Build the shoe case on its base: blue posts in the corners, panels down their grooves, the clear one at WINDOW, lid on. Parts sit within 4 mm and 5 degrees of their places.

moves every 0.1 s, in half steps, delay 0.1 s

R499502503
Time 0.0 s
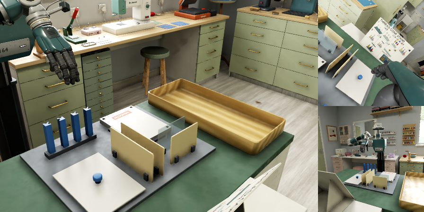C528 R432584455500600501576501435096t515488623i521606624m504606625r487607622l472604602e348559423

B501504500
B505515501
R502500506 B510530503
B515545505
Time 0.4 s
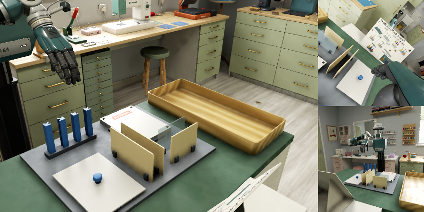C528 R434584456500600501576501435096t515488623i521606624m504606625r487607622l472604602e350559424

B518555506
B519560506
B519560505
B517554505
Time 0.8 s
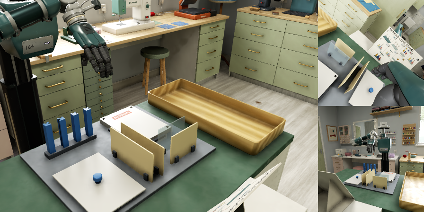C528 R457584471499600501577501436096t515488623i521606624m504606625r487607622l472604602e371559436

B514544504
B510530503
B505514501
hold
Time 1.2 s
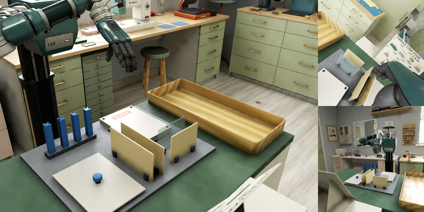C528 R472584482499600501578501437096t515488623i521606624m504606625r487607622l472604602e388559446

hold
hold
hold
hold
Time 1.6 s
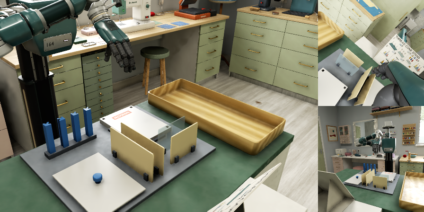C528 R470583480500600501578501437096t515488623i521606624m504606625r487607622l472604602e388559446

hold
hold
hold
hold
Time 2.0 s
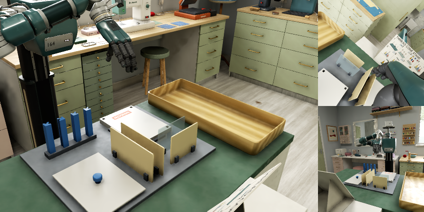C528 R471584481500600501578501437096t515488623i521606624m504606625r487607622l472604602e389559446

hold
hold
Ri498500500m500487500r500495501
Ri496500500m500461491r500472499l501485506
Ri495500500m501444468r501440477l505454502
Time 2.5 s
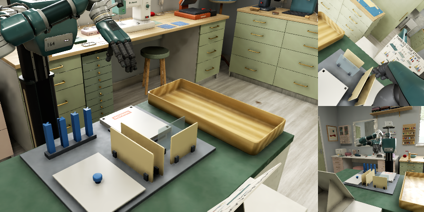C528 R471584481500600501578501437096t515488623i520606624m504597625r487603622l472604603e388559446

Rm502455454r502443452l507438477
Ri498500500m502479461r505469448l506455454
Rr502494470l504484459
Rr500500493l500499480
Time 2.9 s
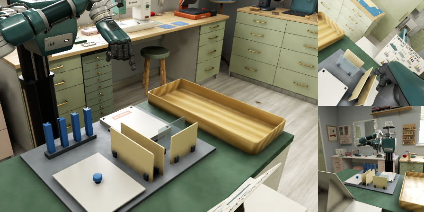C528 R471584481500600501578501437071t515488623i516605624m506544577r490540572l478538572e388559446

Rr500500498l501500497
Rr500500498l501500497
R500504507502500499500l501500498
R502506513508500497500
R505512521514500495500l500501499
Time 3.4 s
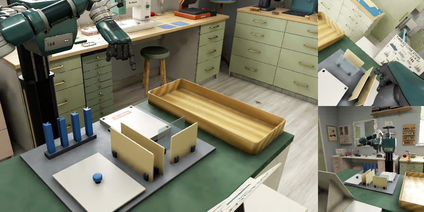C528 R471584481500600501578501437072t515488623i515606624m506543575r490540567l479538560e388559446

R507516529520500494500e493504497
R507520539529502493500e491506497
R506520549535502491500e491512497
R508522558544504490500e491520497
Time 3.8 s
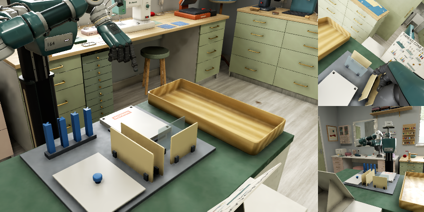C528 R473586487504599515578506437072t515488623i515606624m506543575r490540566l479539559e388561446

R508518565551506490500e487524495
R506516573558508490500e484528494
R503508580567510491500e482530495
R500500582575512493500e477534494
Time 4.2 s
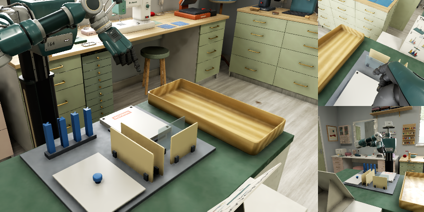C528 R474589500511588546576523439072t515488623i515606624m506543575r490540566l479539559e385567445

R497488582583516497500e475538495
R496478580589520500500e473538496
R496462573597524504500e472534497
R495454561603526510500e466536496
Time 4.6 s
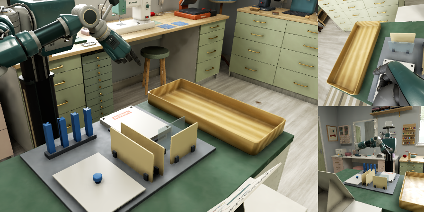C528 R474585517520551584570552452072t515488623i515606624m506543575r490540566l479539559e381574444

R494440545609526515500e466542499
R496432527613528520500e464540500
R499432506619528526500e463542503
R501434480622528531500e459540504
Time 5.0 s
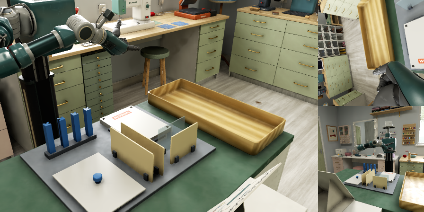C528 R474571527535486593557582491072t515488623i515606624m506543575r490540566l479539559e374582444

R503440454627528535500e458540506
R506452431630528535500
R506464412633528536500
R505480393636528536500
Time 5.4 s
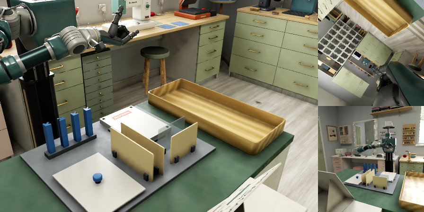C528 R476557516560435545541574553072t515488623i515606624m506543575r490540566l479539559e366590444

R502496381636528534500
R495514371637528531500e455522509
R484528366636530526500e457514507
R475540367633532521500e457506505
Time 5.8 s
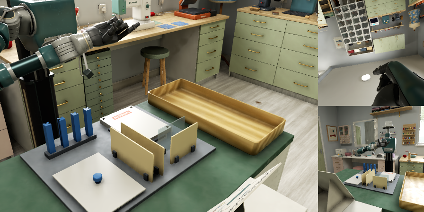C528 R477556490579446471543514589072t515488623i515606624m506543575r490540566l479539559e357596446

R468554377627534520500e462502504
R459562393620536518500
R451568413610536517500
R445570433602536516500
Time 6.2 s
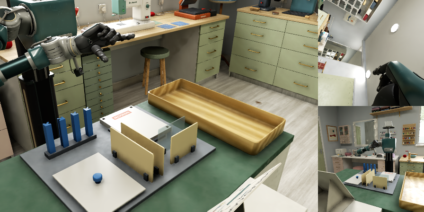C528 R471568462571507430563451560072t515488623i515606624m506543575r490540566l479539559e349598447

R441570453593536517500
R438570469586536517500
R434568484577536518500
R432566495571534520500e481494503
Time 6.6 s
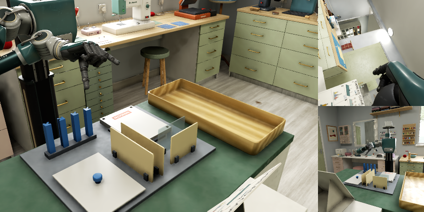C528 R459584451551560438578438504072t515488623i515606624m506543575r490540566l479539559e343596448

R432560507564532520500
R432554514558530521500
R436548519551530521500
R438542523543528521500
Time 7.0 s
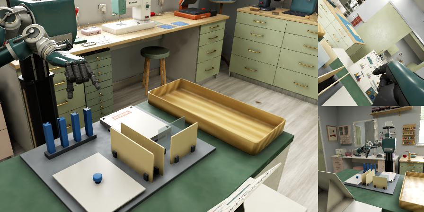C528 R445597452529589464582458461072t515488623i515606624m506543575r490540566l479539559e338595449

R442534525538524520500e488492501
R445528523532520519500e488496503
R451522521526518516500
R459518521520516515500
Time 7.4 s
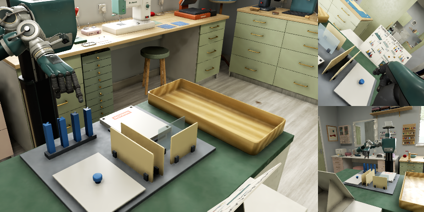C528 R432605457511598487577483439072t515488623i515606624m506543575r490540566l479539559e336594449

R466512518516512513500
R476510514512510511500
R482506510509506506500
R491504508
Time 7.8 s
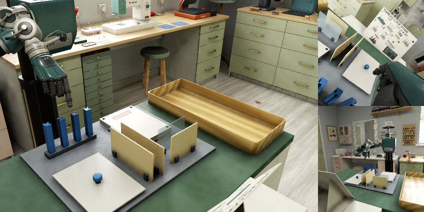C528 R424608460502600498572498431072t515488623i515606624m506543575r490540566l479539559e334594450

R496502505501502502500
hold
hold
hold
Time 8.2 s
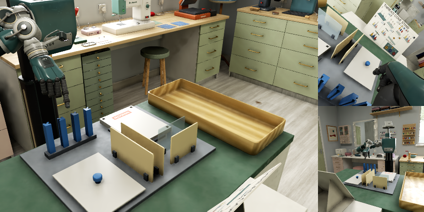C528 R423608461500600500571500430072t515488623i515606624m506543575r490540566l479539559e334593450

hold
hold
hold
R499502506
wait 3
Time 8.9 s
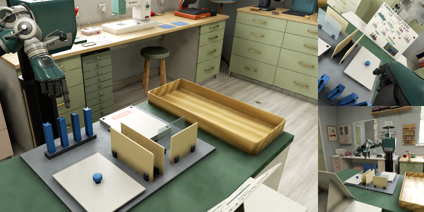C528 R423608462500600500571500430072t515488623i515606624m506543575r490540566l479539559e334593450

R501512502t500504501i500497501
R499524503t500509502i500491502
R499530503500498500500t500511501i500489501
R501530504t500513500i500488500
R499530503t500510500i500489500
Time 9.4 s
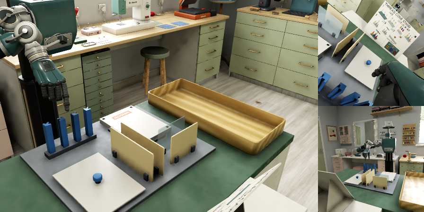C528 R423612462500600500571500430059t515496625i515596626m506543575r490540566l479539559e332594450

R499532503t500511500i500488500
R499530503t500512500i500488500
R501526502t500511500i500490500m500500499r500500499
R501516502t500499500i500499500m499500500
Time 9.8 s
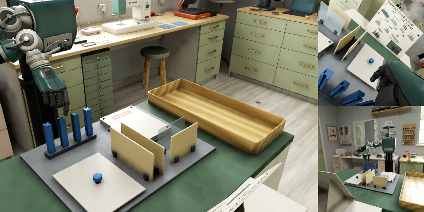C528 R423618462500600501572500430037t515511625i515581625m506543575r490540566l479539559e330595452

Rt500501500i500499500
R501502504t500509499i500489499m500500499
Rt501525495i502474494m501500497r500500497l500500498
Rt500501500i500501500m501500500r500500501l500500501
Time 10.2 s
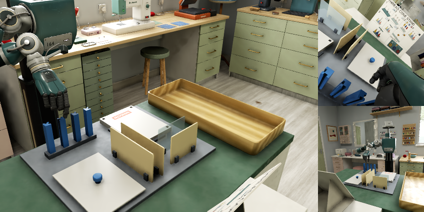C528 R423619461500600500572500430028t515516625i515575625m506543574r490540566l479539559e329596452

R499508503498500501500t499497501i499504502r500500501l500500501
R498522504t500497502i499503503
R498536504497500499500t500503500i500496500
R498544504t500506500i500493500
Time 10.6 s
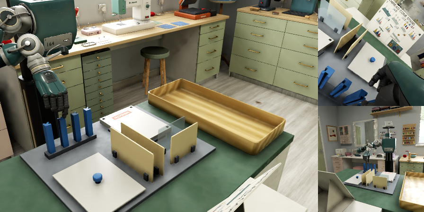C528 R423621462500600500572500430019t515522624i515569626m507543574r490540566l479539560e329596452

R499544506t500506500i500494500
R499538503i500495500
R499526503t500504500i501493500
Rt500501499i501496499
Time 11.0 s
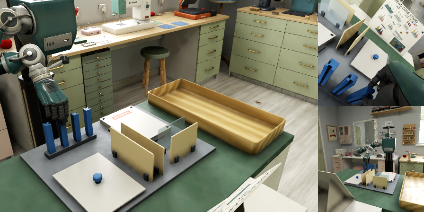C528 R423629462500600499572499430009t515529625i515562626m507543574r490540566l479539560e327598454

Rt500506498i501492497m499500499r500500499l500500499
Rt501512497i502489496m500500497r500500497l501500497
Rt501514496i502488496
Rt501514496m500500497r500500497l501501497
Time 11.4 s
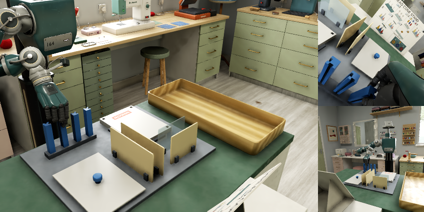C528 R423631462500600499571499430007t515529624i516559625m506544573r490540565l479539558e326598455

Rm500500497r500500497
Rm500500497r500500497l500500498
Rm500500497r500500497l500500498
hold
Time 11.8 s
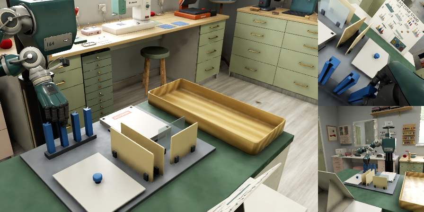C528 R423631462500600499571499430007t515530624i516560626m507544569r491540561l479540555e326598455

Ri502487496m500500497r500501497l500501498
R501498502
R501482502t502512497m500500497l500501498
R502460503r499501499
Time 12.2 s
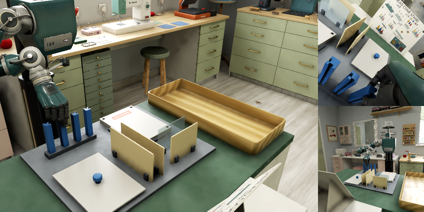C528 R423630462500600499572499430007t515530624i516560626m507544565r491541557l479541552e326598455

R501432504
R503412505m500501499r499501499
R507390510500496500500
R512378518500490500500
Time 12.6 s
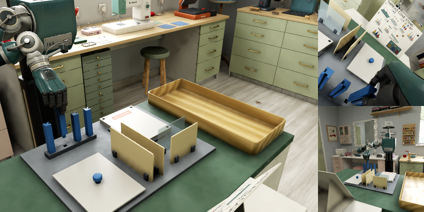C528 R423616462500600499572499430007t516530624i516559626m507544563r490542556l478541551e330596452

R530386540500478500500r500502499e585460462
R548410564501462502500e590442461
R568448589501448502500e589446467
R578480604503438501500e597476483
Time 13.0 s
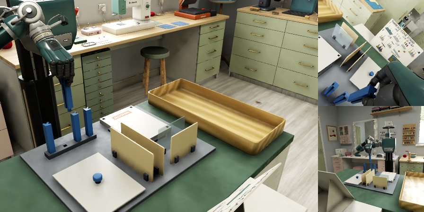C528 R430595471500600499584500445007t516530624i516559626m507545563r490543556l478542551e346589445

R582500614502434499500
R584504614502432499500
R584502614502432499500
R586502613502432499500
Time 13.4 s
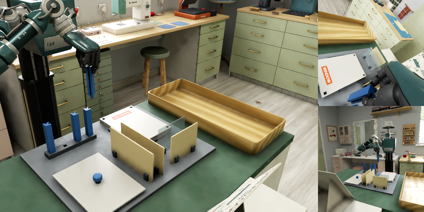C528 R446594493500600500599500488007t516530624i516559626m507545563r490543556l478542551e368588444

R584502614502432499500
R583502613502432499500
R583502613502432499500
R581508609502434499500
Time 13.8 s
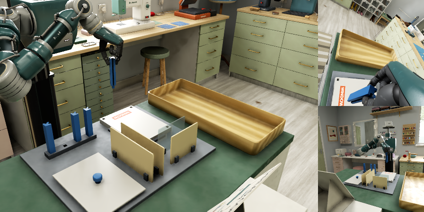C528 R462594515499600500594501534007t516530624i516559626m507545563r490543556l478542551e392591451

R568544594502446499500
R551584569502460499500
R530618540502476499500
R513624520502488499500
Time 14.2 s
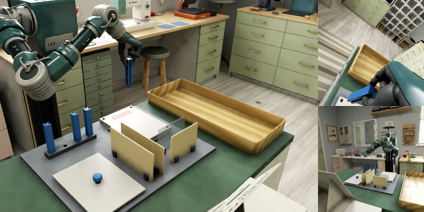C528 R474604532499600500576501565007t516530624i516559626m507545563r490543556l478542551e408595461

R503604508502496499500t503513497
R499574503499498498500
R501538502499500498500
hold
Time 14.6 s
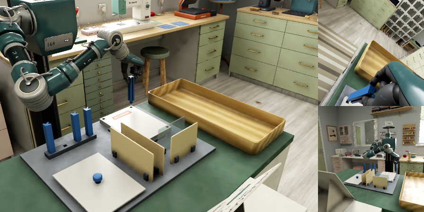C528 R475622533500600501574500568007t517530624i516560626m507545563r490543556l478542551e403606464

hold
hold
R498504501499496498500
R498508501496488498500
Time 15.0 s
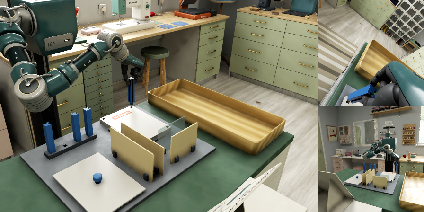C528 R476623533500600501574500567007t517530624i516560626m507545563r490543556l478542551e403607464

R498510501494486499500
R499512503t500512496
R499514503
R499514503
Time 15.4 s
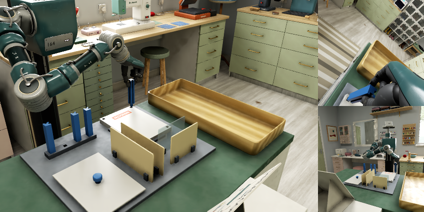C528 R475625533501600498569501572007t517530624i516560626m507545563r490543556l478542551e403607464

R499512503
R499512503
R499514503
R499514503
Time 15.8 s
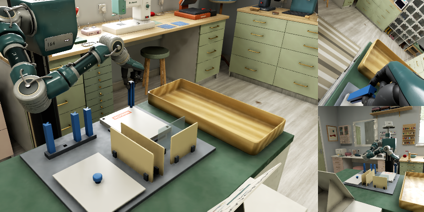C528 R475627533501600499569501572007t516530624i516560626m507545563r490543556l478542551e402608464

R499512503
R499512503
R499510503
hold
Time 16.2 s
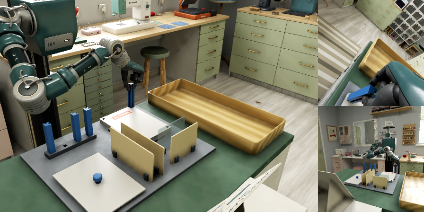C528 R475629533501600499569501572007t516530624i516560626m507545563r490543556l478542551e401609464

hold
Rt500506499i500494498
Rt500501500i500500501
R499502503t500499500i500501500
Rt500499500i500501500
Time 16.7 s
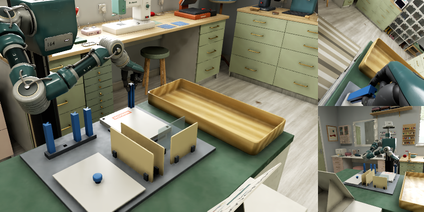C528 R475629533501600499569501572009t516529624i516561627m507545563r490543556l478542551e401609464

Rt500498500i500502499
R499498503t500497500i500503500
R499482503t500491500i500510500m500500502r500498504l500499502
R497462499t499487500i499514500m500499507r500499503l500498505
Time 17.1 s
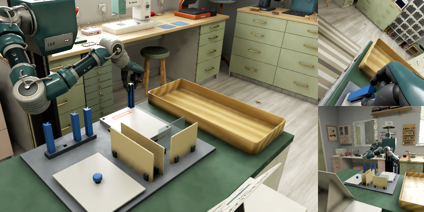C528 R475629533501600499569501572013t516526624i516564626m507545563r490543556l478541551e401609464

R484448484t499491500i499512499m500498508r500498507l500499504
R468446464t499496500m500499507r500500504
R447460432m500500504r500500504l501500502
R430476410r500500502
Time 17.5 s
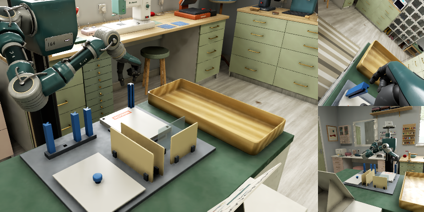C528 R471619528501600498569500572029t515516624i515577625m507543572r490541562l478540556e400605461

R419490398m500500502r500500502l500500502
R417494399l500500502
R420498399r500499501
R420500399r500499501
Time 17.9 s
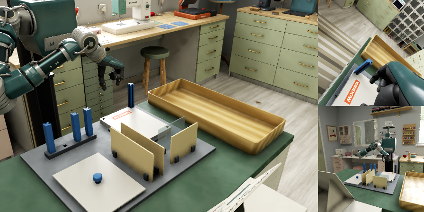C528 R456616507501600499569500572030t515516624i515578625m507543574r490541565l478540558e379602451

R419502398r500499501l501499501
R419502398501500502500
R419502398
R419502398
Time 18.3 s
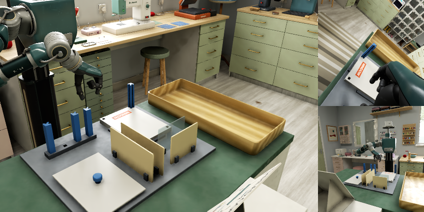C528 R440616486501600500569499572030t515516624i515578625m507543574r490540566l479539560e354597447

R418502401499500503500
R420504399
R422506403
R427510409
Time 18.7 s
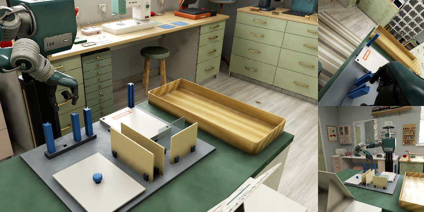C528 R424617465501600500570499572030t515516624i515578625m507543574r490540566l479539560e332589449

R445516433
R466520460
R487516485
hold
